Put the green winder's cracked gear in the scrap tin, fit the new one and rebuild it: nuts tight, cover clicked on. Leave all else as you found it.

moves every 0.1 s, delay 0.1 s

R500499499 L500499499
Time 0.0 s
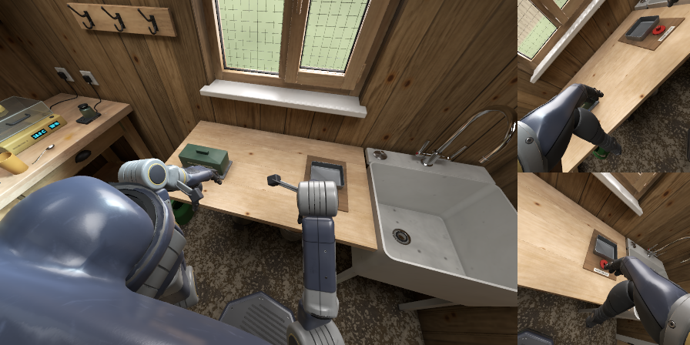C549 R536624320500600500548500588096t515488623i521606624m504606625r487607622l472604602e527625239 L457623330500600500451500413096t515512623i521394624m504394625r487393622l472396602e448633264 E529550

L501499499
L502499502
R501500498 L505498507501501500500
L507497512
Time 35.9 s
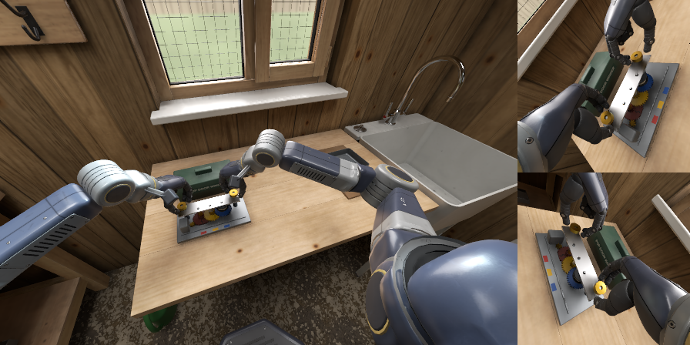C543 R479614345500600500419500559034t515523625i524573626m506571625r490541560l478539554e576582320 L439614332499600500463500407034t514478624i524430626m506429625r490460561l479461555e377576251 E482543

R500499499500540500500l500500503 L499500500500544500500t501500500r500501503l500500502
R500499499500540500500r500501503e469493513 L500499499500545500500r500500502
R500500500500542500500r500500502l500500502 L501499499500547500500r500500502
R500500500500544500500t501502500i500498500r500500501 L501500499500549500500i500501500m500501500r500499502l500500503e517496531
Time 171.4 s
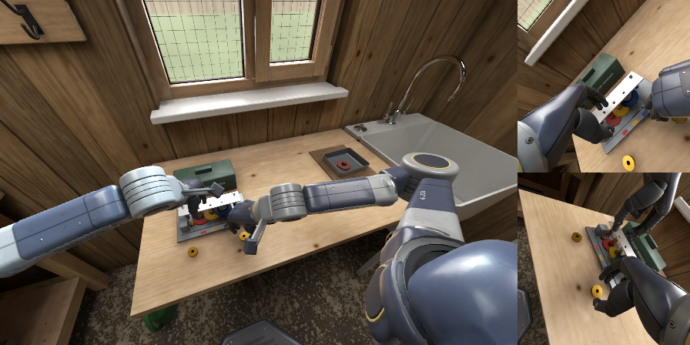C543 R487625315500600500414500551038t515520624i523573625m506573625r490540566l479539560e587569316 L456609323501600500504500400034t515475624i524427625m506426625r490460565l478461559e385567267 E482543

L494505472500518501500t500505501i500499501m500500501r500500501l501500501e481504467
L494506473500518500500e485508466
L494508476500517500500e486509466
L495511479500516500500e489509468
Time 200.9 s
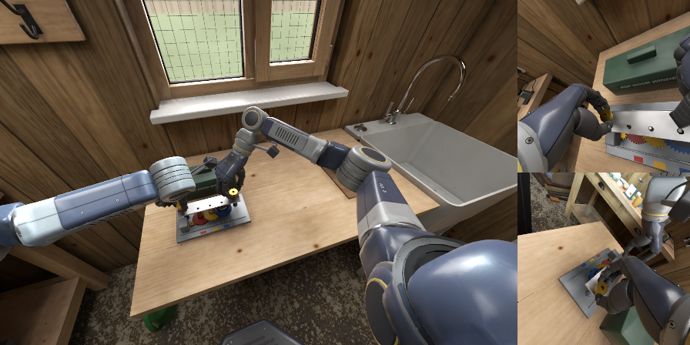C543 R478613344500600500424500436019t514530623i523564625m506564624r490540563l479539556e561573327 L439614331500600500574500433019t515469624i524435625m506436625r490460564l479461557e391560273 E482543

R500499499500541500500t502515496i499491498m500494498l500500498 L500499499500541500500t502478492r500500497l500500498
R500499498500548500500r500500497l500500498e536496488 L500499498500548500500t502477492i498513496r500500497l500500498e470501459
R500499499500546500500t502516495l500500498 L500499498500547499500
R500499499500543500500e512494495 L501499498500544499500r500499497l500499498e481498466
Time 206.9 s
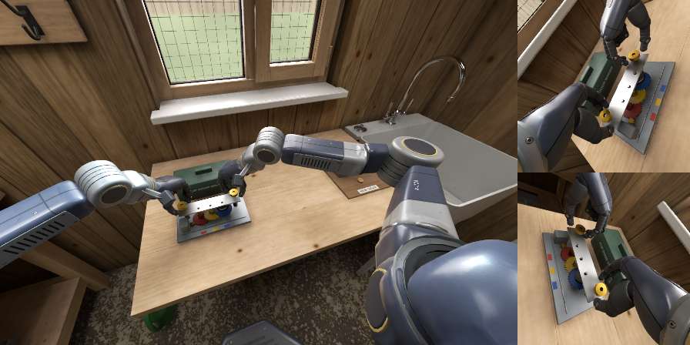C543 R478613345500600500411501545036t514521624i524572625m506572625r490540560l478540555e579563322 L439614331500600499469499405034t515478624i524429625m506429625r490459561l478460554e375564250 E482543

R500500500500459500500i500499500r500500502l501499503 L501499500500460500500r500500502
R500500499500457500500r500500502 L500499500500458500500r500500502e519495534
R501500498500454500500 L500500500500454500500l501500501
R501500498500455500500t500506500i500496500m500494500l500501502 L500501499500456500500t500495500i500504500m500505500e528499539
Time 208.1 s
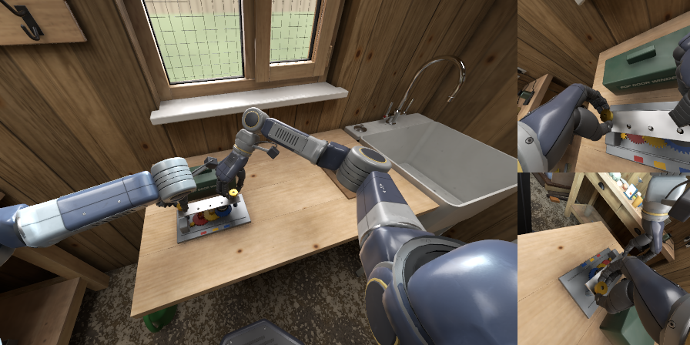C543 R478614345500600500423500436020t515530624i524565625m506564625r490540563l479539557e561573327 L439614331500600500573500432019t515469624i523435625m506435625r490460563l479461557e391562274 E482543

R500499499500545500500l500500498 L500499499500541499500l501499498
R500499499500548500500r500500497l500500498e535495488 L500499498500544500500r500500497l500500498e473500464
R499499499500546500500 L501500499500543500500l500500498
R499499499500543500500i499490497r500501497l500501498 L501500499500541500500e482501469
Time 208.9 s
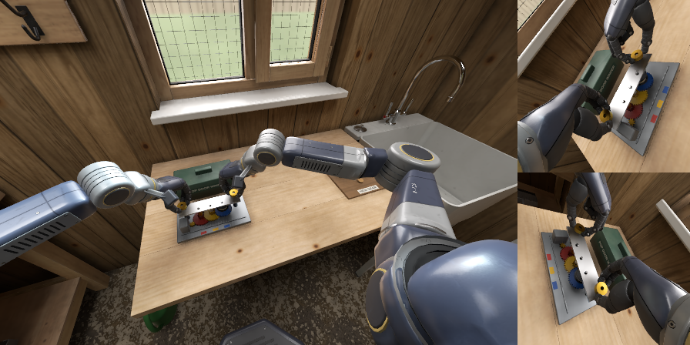C543 R478614344500600500412500547019t515529624i523564625m505563625r490541558l479540553e579567321 L439614331500600499473499404018t515469624i524436625m505435625r490459558l479459552e376562251 E482543

R500499500500541500500 L501499498500538500500
R500500500500544500500r500502499l500501499e464493514 L501500499500541500500e506518511
R500500501500548499500 L501500498500543500500r500499499l500500499
R500499501500551499500e446498513 L502500498500546500500
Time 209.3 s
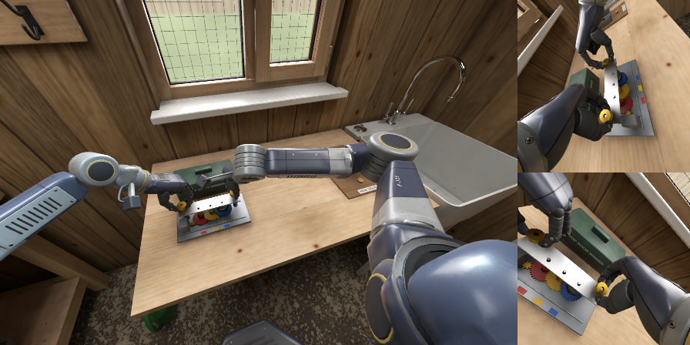C543 R478614344499600500457500590019t514529624i523563624m505563625r490542556l478541551e569563326 L439614331500600499424500435018t515469624i524436625m505436625r490458557l478458552e376569251 E482543

R500499500500545499500t502517495i499494499m500493497 L502499498500542500500t501484495i498507498m501509497
R501499500500513499500t501505499i500499500m500498499r500499500 L502499498500512500500t500495499i500502499m500502499l500500501
R501498500500479499500t501500500i500502500m500501500e520497497 L502499498500481500500t500501500i500499500m500499500r500501501l500500501e492496487
R502498500500461500500t501499500i500503500m500502500 L502498497500463501500t501501500i500497500m499497500
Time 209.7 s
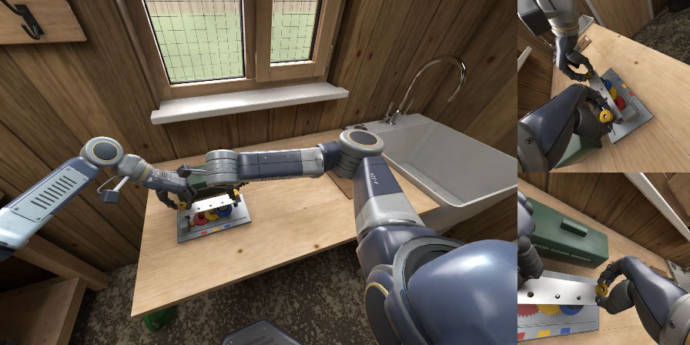C543 R478614344500600500501500600021t513527624i523563625m505564625r490543556l478542550e555563329 L440614331500600500404500472020t514471624i524437625m505435625r490458556l478458551e382573259 E482543

R502499500500454500500t501498499i500504500m500504500e545501489 L501498498500457501500t501502500i500496501m500497500
R502499500500454500500t500496499i500505500m500505500r500500501l500499501e541499487 L500499500500457500500t501504500i500495500m500496500e490479482
R502499500500456499500t501495500i500506500m500506500r500500503l500498504e532496488 L500499500500460500500t501506500i500495500m501495500r500500503l500500502
R501499500499458500500i500504501m501504501r500499503l501497504 L501499499500462500500t500505500m501497500r500501503l501502505e498480499
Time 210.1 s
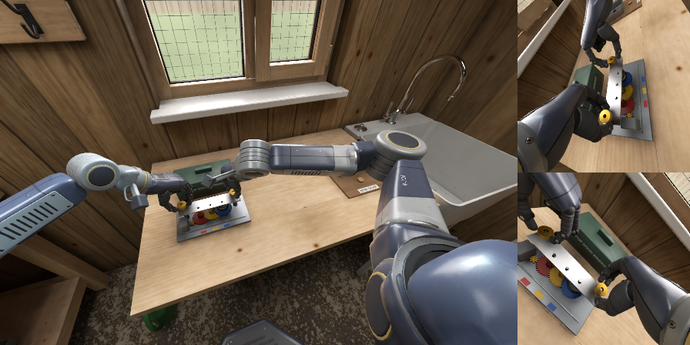C543 R478613344500600500439500579029t514524623i523568625m505568625r490542556l478542551e572562325 L439613331500600499439499421028t515474624i524432625m505430625r490459557l478458552e375566250 E482543

R501500500499459500500m501503500r500498507l501499505 L501500499500462500500l501501503
R501499500500461501500i500501500m501501500r500500504l501500503 L501499500501463500500i500499500r500501506l501503504
R501499500500461501500i500501500r500500503l500500502 L500499500500463500500
R501499500500459500500r500500502l500500502 L500499499500462500500l501501503
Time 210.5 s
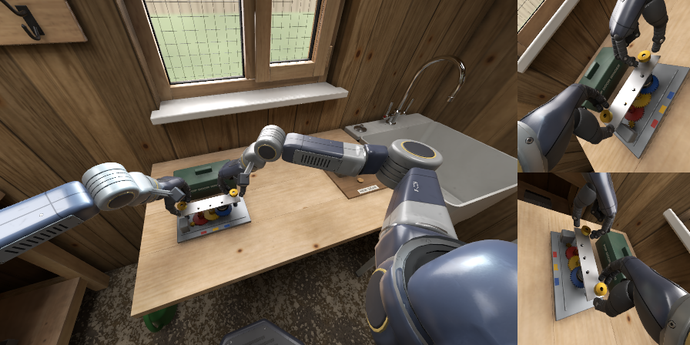C543 R478614345500600500404501529035t515521624i523571625m506572625r490541562l479540556e579565321 L439613331500600500491500400034t515478624i524429625m506428625r490460562l478461557e376558252 E482543

R500500499500458500500 L500500499500461500500r500500502
R500501499500455500500r500500502l500500502 L500500499500458500500e523496536
R500501499500453500500t500503500i500497500m500497500r500500502l501499502 L500500499500456500500t500497500i500502500m500503500r500500501l500500501
R500500499500462501500t500511500i500488500m500488500 L500500500500465500500t500489500i500511500m500512500
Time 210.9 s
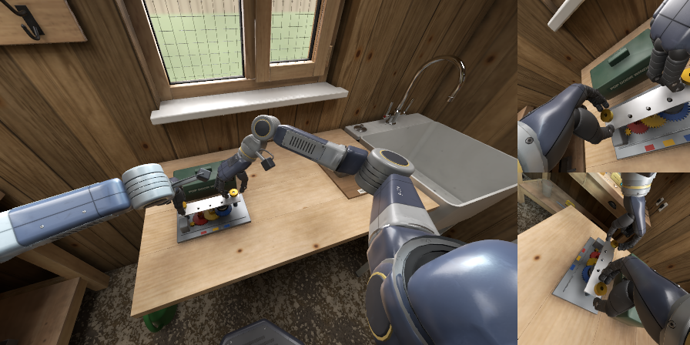C543 R478614345501600500404500472036t515521624i523572625m506572625r490541564l478540558e571573324 L439614331500600500543500410035t515478624i524429625m506428625r490460565l479461559e383557265 E482543

R500500499501475501500t500511500 L501501499500477500500e518500520
R501500499501487500500t500505500i500498500m500499500 L501500498500488500500t500499500i499500500m500501500
Rt501504498i499499498m500500498l500501499 L501500498499496500500t501492498i499502499m500502498r500500499l500499499
R501500499t501514495i499495497m500495496r500500497l500500498 Lt503483494i498507497m500508495r500500497l501500498
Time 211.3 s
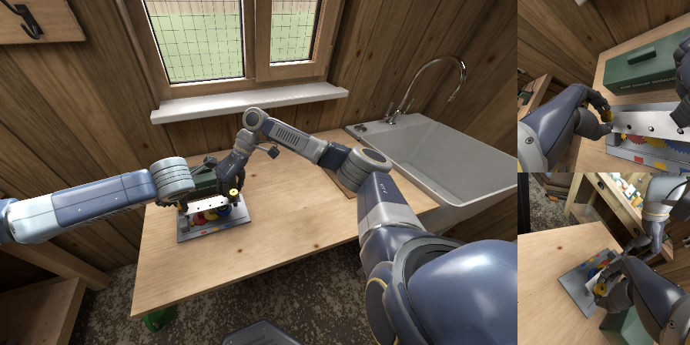C543 R478614345500600500424499435023t515528625i524565626m506565626r490541566l479539560e561573327 L439613331500600501574500433023t514472624i524434626m506435626r490460566l479461559e391557273 E482543

Rt502522492i498489496m499489495l501500497 Lt503477492i498512496m499512495l501500497
R500499499500502500500t501514496i499492498m499492497r500500497l501500497 L500499499500503500500i498512496r500500497l501499497
R500499499500520500500i499492498m500492497r500500497 L500499499500521500500t503478492i498513496m499512495r500500497l501500497
R500499499501542499500r500500497l500500497e534500490 L500499499500541500500m500511496r500500497l500500498e473499468
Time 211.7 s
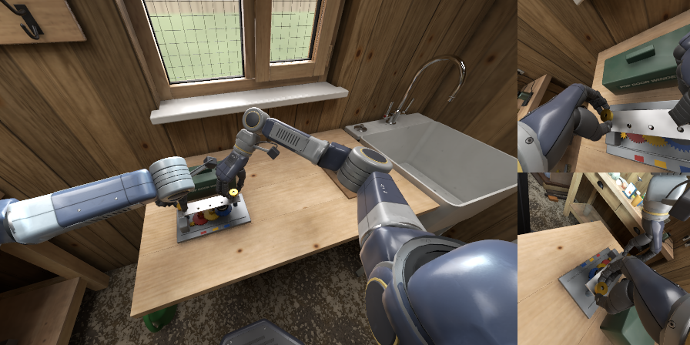C543 R478614344500600500420500439020t515530623i523565625m506565624r490540562l479539556e561574326 L439614331500600500570500428018t515469623i523435625m505437624r490460563l479461556e391557273 E482543

R500499499501549500500m500492498 L501499499500548500500r500500497l500500498
R501499499500547501500t501514496r500500497l500500498e530489489 L501499499501548500500r500500497l500500498e476501460
R501499500499544501500t501516495i499492498m499492497l500501498 L502500499500545499500e481497466
R500499499500541500500t501519494i499491497m500491496r500501497e511484497 L502500498500541499500t501479492r500499498l500499498
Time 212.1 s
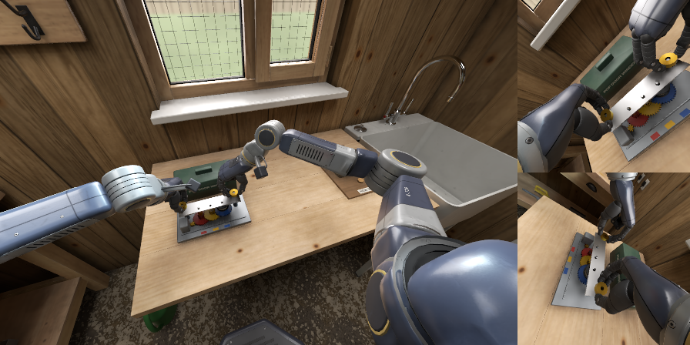C543 R478614345501600500400501498020t515529624i524564625m506564625r491540560l479539554e576572322 L439614331499600499515500401018t516469623i523434625m505437625r490460560l479461554e379557258 E482543

R500499499500539500500t502521493i498490497m500490496l500501498 L502499498500539499500
R500499500500538501500t502522492i498490497m500490496l500501499 L502499499500538499500
R500499500500538500500r499501499l500501499 L503499498500537499500r499499499l500499499
R501499500500538500500t503522492l500501499 L503499498500538500500
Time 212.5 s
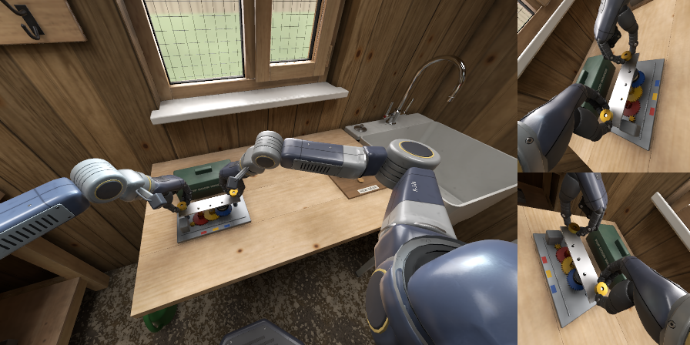C543 R478614344500600500421500561019t514530623i524563625m506564624r491541557l479541552e579565322 L439614331500600500450500414018t515469623i523435625m505437625r490459558l479460552e375560249 E482543

R501499500500541500500r499501499l500501499 L503499498500542500500e510536516
R500499500500546500500 L503500498499547500500i499513496r500499499l500499500
R500499500500551500500 L502500497499551500500
R501499500500552500500t504520493i498492497m500491496r500501500e446501511 L502500497499552500500t502480493i499511497m500509496
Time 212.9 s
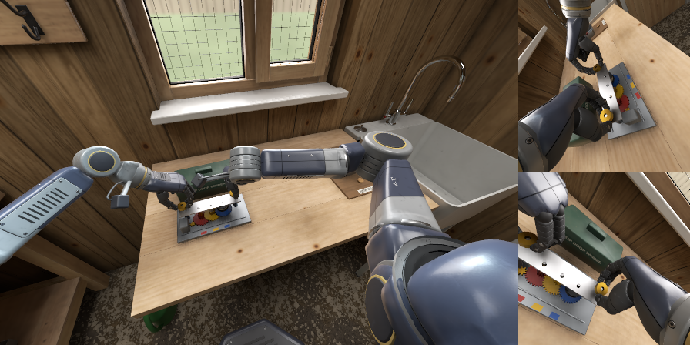C543 R478614344500600499474500597019t513529623i524563625m506564624r490542556l478542551e567563326 L439614331499600500407500463018t514469623i523435625m505437625r490458557l478458551e379573255 E482543

R501499500500527499500t502509498i499496499m500496499 L503499497499527499500t501491498i499505499m500504499
R501498500500491499500t501500500i500501500m500501500r500499500 L502498496499491500500t501500500i499499500m500499500r500501500l500501500
R502498500500466499500t501499500i500503500m500502500r500499500e534498494 L502498496499466501500t500501500i500498500m500498500
R502498499500454499500t500498500i500504500m500503500 L502499497499453501500t501502500i500496500m500497500
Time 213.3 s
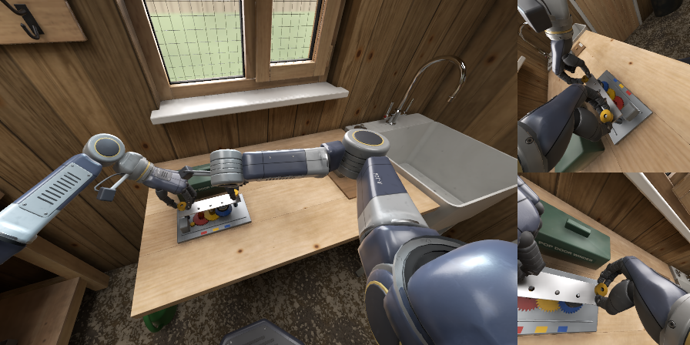C543 R478614344500600500492500600022t514527624i524563625m506564625r490542556l478542551e557563328 L439614331500600500402500480021t513471624i523435625m505435625r490459556l478458551e383574261 E482543

R502498499500452500500t499498499i500505500m500504500e544503487 L502499498499452500500t501503500i500496500m500497500e484489472
R501499500500455501500t499496500i500505501m500505501r500500503l500500502e536497487 L501499499500456500500t501505500i500495500m500495499r500500503l501501502
R501500501499458500500t501496500i500504500m500504500r500499504l500499503 L500499499500459500500t501505500i500497500m501494499r500501504l501502505
R501499500499460500500t501497501i500503501m500503501r500499508l501498506 L500499499500460500500m501496500r500499505l500500504e498487498
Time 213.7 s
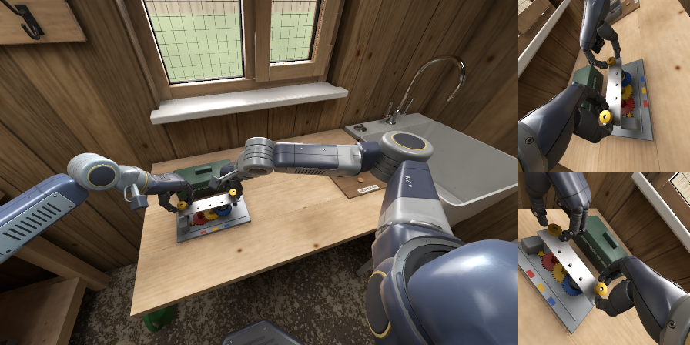C543 R478613345501600500430500572030t514524624i524569625m506569625r490542557l478542552e574561324 L439613331499600500438499422030t514475624i523430625m506430625r490459558l478460552e376569250 E482543

R501499500500461501500m500502500r500499506l500499503 L500499499500461500500r500500505l500500502
R501500500500462501500 L501500499500461500500r500500504l500500502
R501500500500461501500r500500502l501499503 L501500499500459500500m500501500r500501503
R500499499500459500500r500500502 L501500500500458500500r500500502
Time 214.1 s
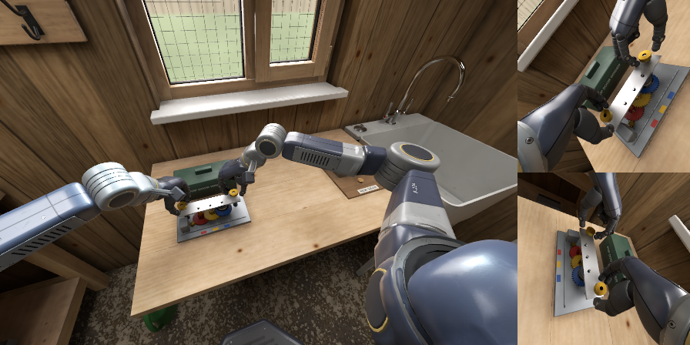C543 R478614345501600500404501527035t515522624i524571626m506572625r490540564l478540556e579567321 L439613331500600499485499401034t515478624i523429625m506427625r490459563l478460556e376564252 E482543

R500500499500456500500 L500500500500456500500r500500502l501500502e520494536
R500500499500453500500l500500502 L500500499500453500500
R501500499500458500500t500509500i500490500m500492500 L500499499500458500500t500493500i500507500m500508500l501500502
R500500499500469501500t500512500i500488500m500488500 L500500499500469501500t500489500i500511500m500512500
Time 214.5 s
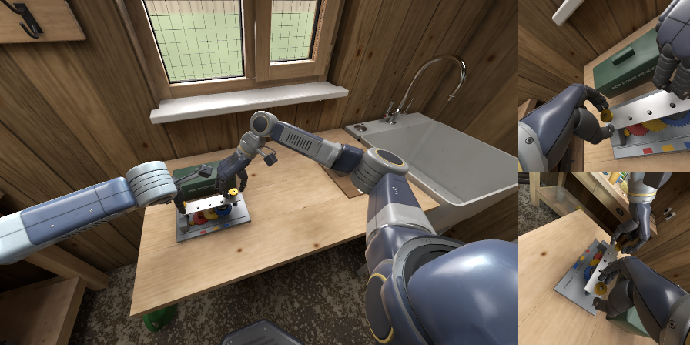C543 R478613345500600499411500454035t515522624i524571626m506572625r490540566l479539559e569573325 L439613331501600500557500418034t515478624i523429625m506428625r490460566l479460558e385561266 E482543

R500500498501482500500t500511500i500493500 L501501498500482501500i500511500e513500515
R501500499501493500500t501501499i499498498m500501499 L501500498499493500500t501500500i500499500m500499500
Rt501510496i498494497m500499497r500500498l500500498 Lt502492497i499503498m500502497r500500498l500500499
Rt502519493i498489496m500494496r500500497l501500497 Lt503482493i498508496m499507495r500500497l500500497
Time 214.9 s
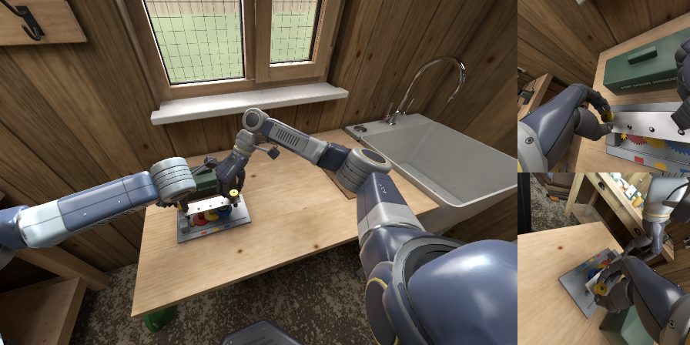C543 R478614345500600500424500435022t515529625i524565626m506565625r490540566l479539560e561574327 L439614331500600500574500433022t515472624i524434626m507435626r490460566l479461559e391563274 E482543

Rt502522492i498487496m500490496 Lt502479493i498512496m499510495
Rt501513496i499490497m500494498r500500497l501501497 Lt502479493i498514496m499511496r500500497
R500499499500504500500t501512496r500500497 L500499499501504500500r500500497l501499498
R501499499500523499500t501513496l500500498e519501495 L500499499500522500500l501499498
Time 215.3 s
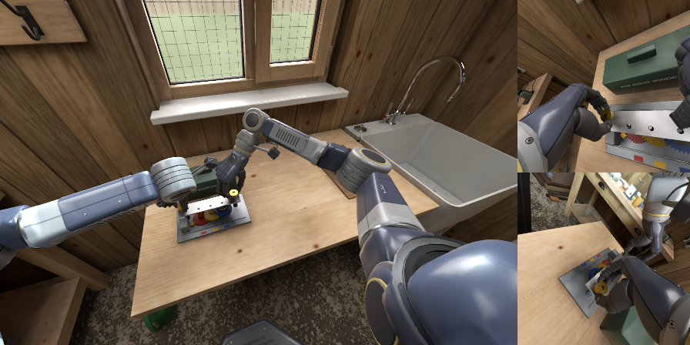C543 R478614345500600500423500436019t515531624i524565625m506565624r490540562l479540556e561574326 L439614331500600500574500432018t514469623i523435625m506437624r490460563l479460556e391563274 E482543

R501499499501543499500r500500497l500500498 L501499499500541500500r500500497l501499498e473498467
R501499499501548500500t502515495m500494497l500500498 L501499499500547500500l500500498
R501499499500546501500t502517494i497489497m500492497r500501497l500501498e529490490 L501500499500545500500r500499497l500500498e477503461
R500499500500544501500t503520493i497488496m499491497l500501498 L502500499500542499500e482498468
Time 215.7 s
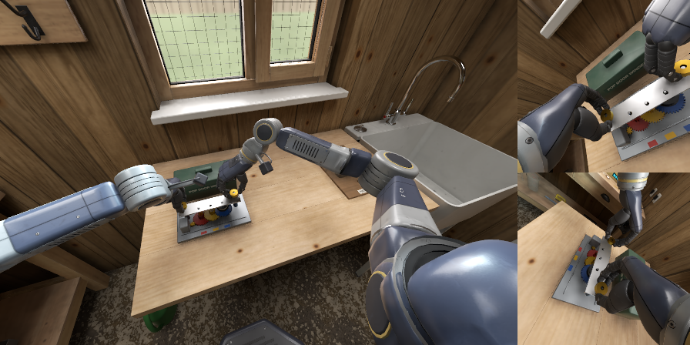C543 R478614345501600500400501491019t514531623i525564625m506565624r490540559l479540553e574574323 L439614331500600499524499403018t515469623i523435625m505437624r490460560l479459553e382563262 E482543

R500499500500541500500r500501498e510485497 L502499498500540499500r500499498l500499498e486497475
R501499500500540500500m500492497r500501498 L502499498500539499500
R501499500500540500500m500493497l500501499 L502500498500539499500r499499498
R501499500501540500500 L502500498500539500500
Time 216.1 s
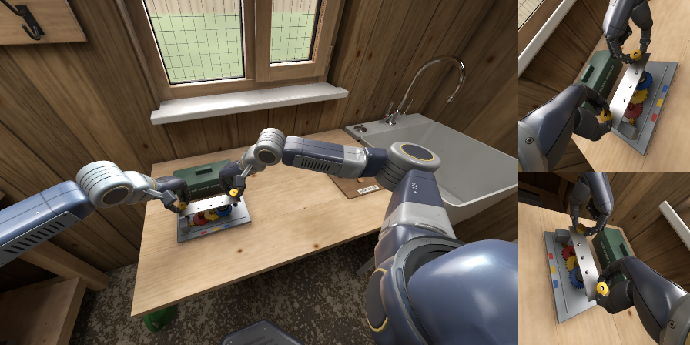C543 R478614344501600499414501551019t515530623i524564625m506564624r490541557l478541552e579567321 L439614331500600499464499407018t514469623i523435625m505437624r490459557l479459551e376563250 E482543

R501499500501541500500r499502499 L502500498500540500500
R501499500500544500500 L503500498500542499500
R501499501500547500500 L503500498499545499500
R501499501500550500500e452497513 L502500497499549500500
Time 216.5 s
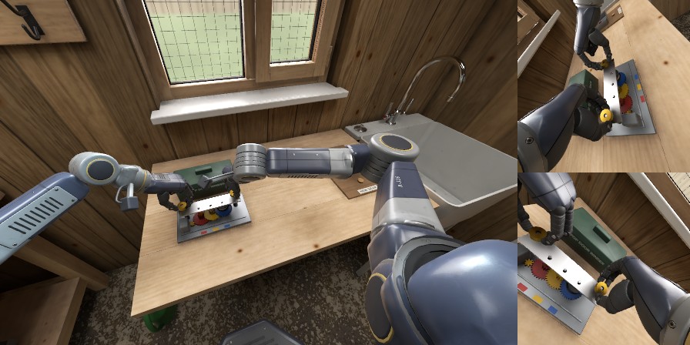C543 R478614344500600499462501593019t515530624i524564625m506564624r490543556l478542551e570564325 L439614331500600500416500445018t514469623i523435625m505437624r490458556l478458551e377571252 E482543

R501499501500548500500t502517494i498491497m500495498 L503500497499548500500t503483495i499511497m500508497r500499500
R501498500501519500500t501507498i499497499m500498499 L503499497499520500500t501494498i500504499m500503499
R502498500501484500500t501500500i500501500m500501500e516496498 L503499497499485500500t500501500i500499500m500499500r500501500
R502498500500462500500t501499500i500503500m500503500 L502498496499463501500t500501500i500497500m500497500r500501500e484498473
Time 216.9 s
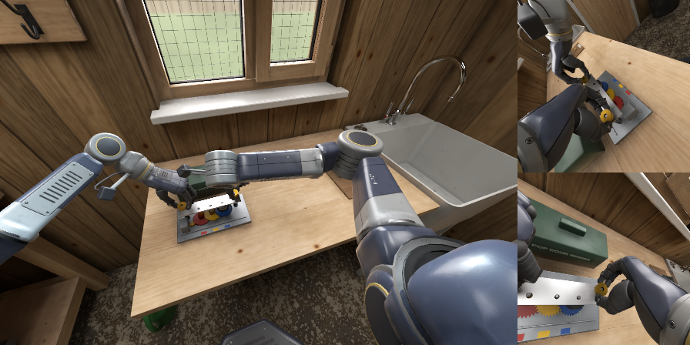C543 R478614344500600500504500600020t514528624i524564625m505563624r490543556l478542551e554563329 L439614331500600500401500485019t514471624i523435625m505437625r490458556l478458551e383574262 E482543

R501498499499452500500t499499499i500504500m500504500 L502498497499453500500t501502500i500496500m500496500e483490470
R501499499499452500500t499498499i500505500m500505500 L502499498500453500500t502503500i500495500m500497500
R501500500500455500500t499496500i500505501m500504501r500499502l500500502e536501487 L501500499500457500500t501506500i500496500m500495500r500501502l500502502
R501499500500457501500m501504501r500498506l501498505 L500499500500459500500m501495500r500501506l500502505e495484493
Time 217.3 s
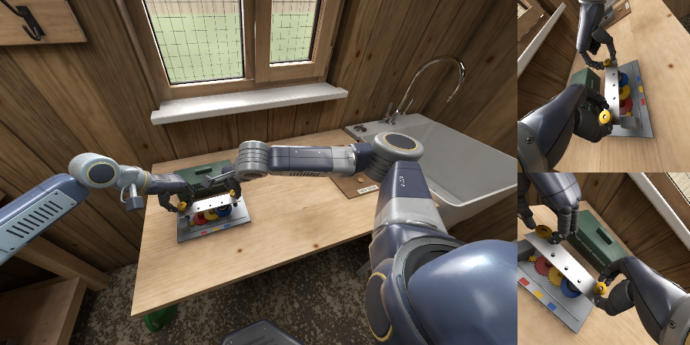C543 R478614345501600500441501580027t515526623i524568625m505568624r490543556l478542551e571563325 L439614331500600500432500427028t514474624i523430625m505432625r490459557l478459551e376570251 E482543

R500499499499459502500i500502500r500498504l500499503 L500499499500461500500m501497500l501502505
R500499500499460502500i500501500r500499506l501498505 L501500499500462500500l500500503
R500498500500460501500r500499505l501499504 L501500499500461500500r500500502l500500502
R500499500500460501500r500499505 L501499500500460500500r500500502l500500502e511492525
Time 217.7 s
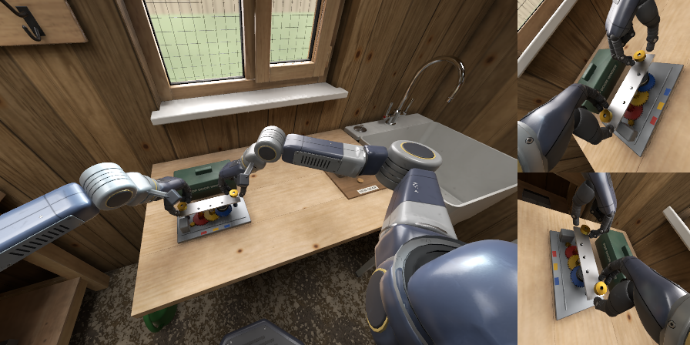C543 R478614345501600499405501530034t515522624i524571625m506571625r490541562l478540556e579566321 L439614331500600499485499401034t514478624i523429625m506428625r490460562l478461556e376564251 E482543

R500500499500458501500m500501501r500500502l500500502 L500499500500459500500r500500502l501501502
R500500499501455500500r500500501l500500501 L500500500500456500500r500500502l501500502e522496537
R500500499501453500500t500501501i500497500m500498501 L500500500500454500500t501499500i500502500m500502500r500500502
R500500499500461501500t500510501i500489500m500489500 L500500499500462500500t501490500i500510500m500510500
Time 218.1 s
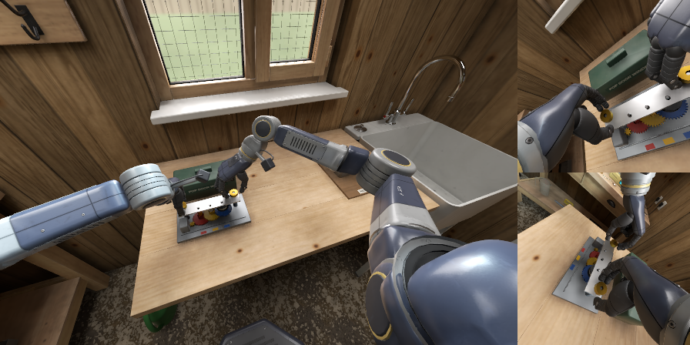C543 R478614345501600500406501465034t515522624i524571625m506572626r490540566l478539559e572573324 L439614331500600500548500412035t514478624i523429625m506428625r490460565l479461559e383561264 E482543

R500500499500473501500t500511501i500488500m500488500 L501500498500474500500i500511500m500511500l500500501e519499522
R500500498501486500500t501505499i500497499m500496499 L501500498500486501500t500490501i500505500m500510500
R501500499501496499500t501510496i499495497m500497497r500500498l501500498 Lt500501500m500500499
R502500499t502520492i498492496m499494495r500500497 Lt501491497i499506498m500504497r500500498l500500498
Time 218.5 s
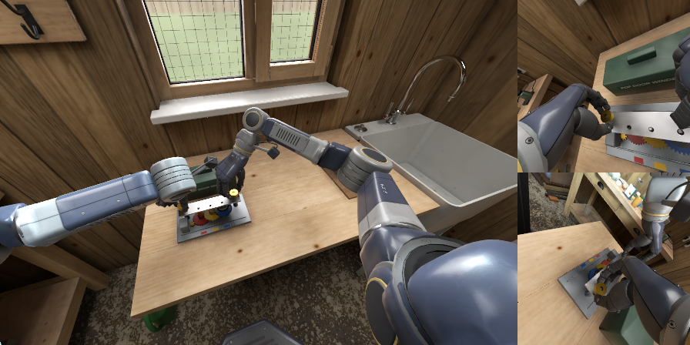C543 R478614344500600500424500435022t515528625i524565626m506564626r490540566l478539559e562573326 L440614331500600501574501433021t515471625i524435626m506436626r490460566l479461560e391561274 E482543

Rt502523491i498488496m499491495l501500497 Lt503482493i498511496m499508495r500500497l501500497
R501498499500501500500t502521492i498487496m499489496r500500497 L501500498499502499500t503479492i498513495m499510495
R501498499500518500500t502519494m500490497r500500497l501500498 L501499498499517499500t503479493i498514496m499512496r500500497l501499497
R501499499500540500500i498487497l500500498e533502490 L500499498500537500500t502481494m500511497r500500497
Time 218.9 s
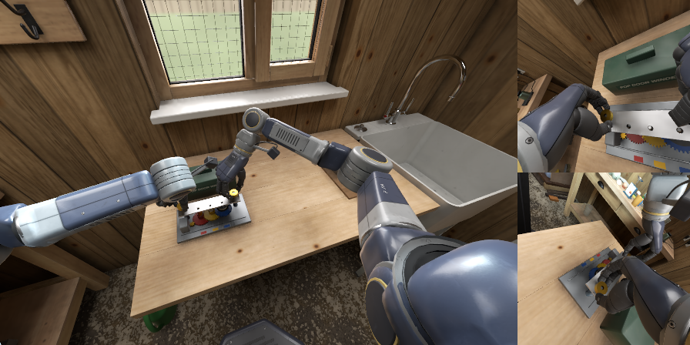C543 R478614344500600500421500439018t514531623i524566625m505563624r490540562l479539556e562573326 L440614331500600500571499430018t515469623i524435625m506436624r490460563l479461557e391561273 E482543

R501499498500548500500t503518494m500492497r500500497l500500498 L501499498501545500500l501500498
R501498499501547500500i498488497m500492497l500500498 L501500498500544500500m501509497r500500497l500500498e475501463
R500499499501545500500r500501497l500501498 L501500499500542500500t500482494m500510496l500500498
R501499499500542501500t504518494l500501498 L502500499500540499500r500499497l500500498e485498473
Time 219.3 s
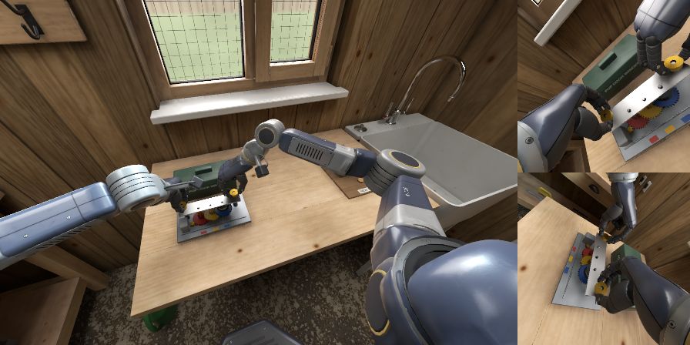C543 R478614345501600500400501504018t513531624i524565625m506563624r490540559l479539554e576572322 L439614331499600500514500401018t516469624i525435626m506436625r490460560l479460554e380561259 E482543

R501499499500540501500e505485499 L502500498500538499500
R500499499500540500500m500493497r500501498l500501499 L502500498500538499500r500499498l500499498
R500499499500541500500 L502500498500539499500
R500499500500542500500 L501500498500540499500
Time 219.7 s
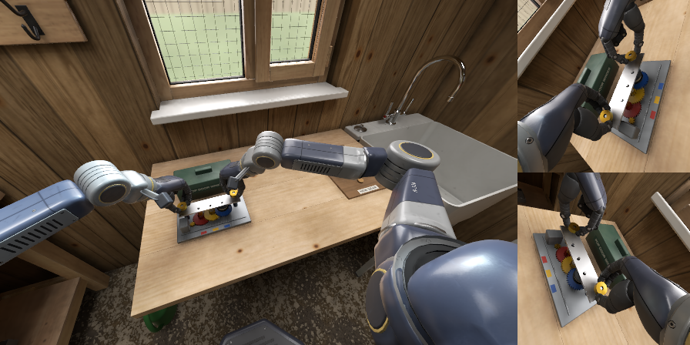C543 R478614344500600500421500561018t514530624i524565625m506563624r490541557l478541552e579566321 L439614331499600500456500410018t515469624i524436626m505436625r490459557l479460552e375562250 E482543

R500499500500544500500i498489496r500502499l500501499 L502500498499542500500t502482494i498512496r499499499l500499499
R500499500500547500500e459494515 L502500498499544500500
R500499500500550500500 L502500498499547499500
R501498500500550499500t504516495i499492498m500495498 L503500497499547499500t499484495i498510497m501507497r500499500
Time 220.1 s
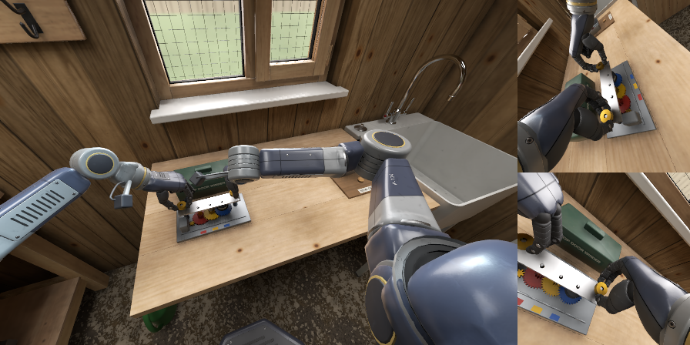C543 R478614344499600500469500595018t513530624i524564625m506562624r490543556l478542551e566562327 L439613331499600500415499447017t517470624i525437625m505437625r490458556l478459551e377570253 E482543

R501498500500524499500t502507498i500497499m500498499 L503499496499524499500t498493498i499504499m501502499
R501498500500490499500t502500500i500501500m500501500e509496499 L502499496499492500500t497500500i500499500m500499500r500501500e497497494
R501498500500468500500t502499500i500503500m500502500 L502498498500470501500t497502500i500497500m499498500r500501500e488494479
R501498499500456500500t501498500i500504500m500504500 L501498498500460500500t499503500i500496500m499498500
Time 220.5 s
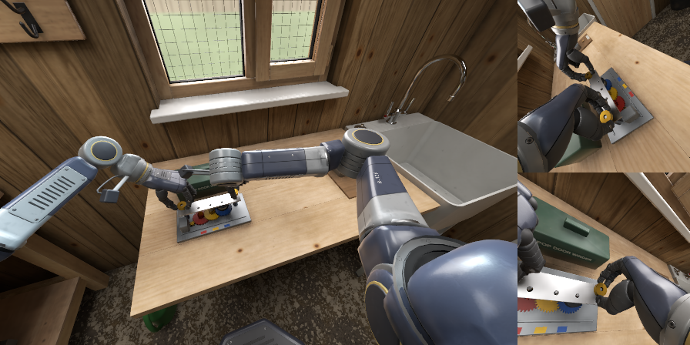C543 R478614344500600500494500600021t512527624i524564625m506563624r490543556l478542551e556563328 L439614331500600500405500469020t517471624i524437625m505435625r490458556l478458551e381573259 E482543

R501499499500453500500t500498499i500505500m500505500e544504487 L500499499500457500500t500503500i500495500m500497500e488488478
R501499499499455500500t501495500i500506500m500507500r500500503l500500502 L500499500500458500500t499505500i500493500m501495500r500501502l501502502
R501499499499457500500m500505501r500498505l501498505e530500488 L501499499500460499500m501494500r500501506l501502505
R501499500500459501500t502497501r500496505l501497505 L501499499500463499500m501496500r500500505l500501504e501497502
